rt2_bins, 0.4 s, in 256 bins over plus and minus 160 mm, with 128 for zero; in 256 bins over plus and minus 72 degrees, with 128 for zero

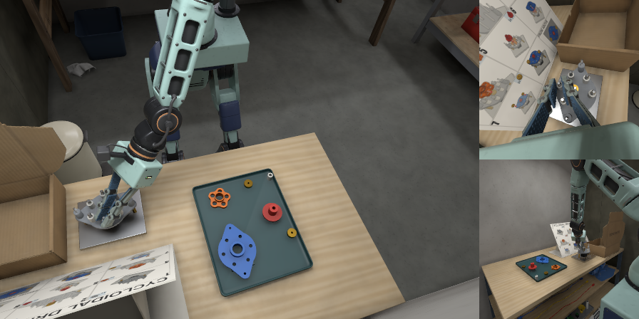R 552 -312 95, 37 -61 -70, -86 -51 -1, 14. Base. Camera 905 -142 806, -51 21 -83, 27 96 8

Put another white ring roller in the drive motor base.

0 128 128 128 128 128 128 202 128 128 128
